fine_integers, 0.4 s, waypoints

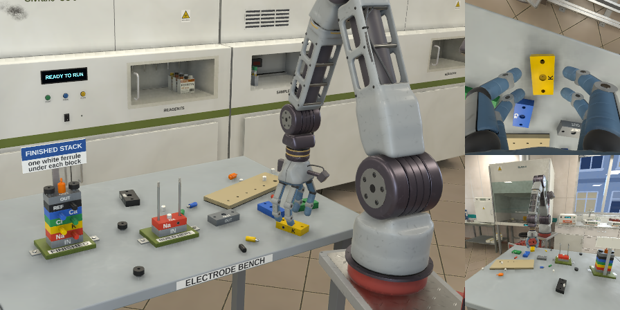R 363 -354 45, 0 0 -100, 80 60 0, 59, tips 18 -38 146, 18 38 147, -18 37 147, -18 -37 147. Base. Camera 900 1036 699, -24 -91 -32, -97 25 3
36276,-35444,4454,13973,28124,20,5908,1839,-3753,14622,1842,3755,14660,-1842,3717,14691,-1842,-3703,14656,0,0,0

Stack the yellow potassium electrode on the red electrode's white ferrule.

36314,-35445,3764,13991,28120,3,5140,1839,-3253,14622,1842,3255,14660,-1842,3217,14691,-1842,-3203,14656,8,-4,-1
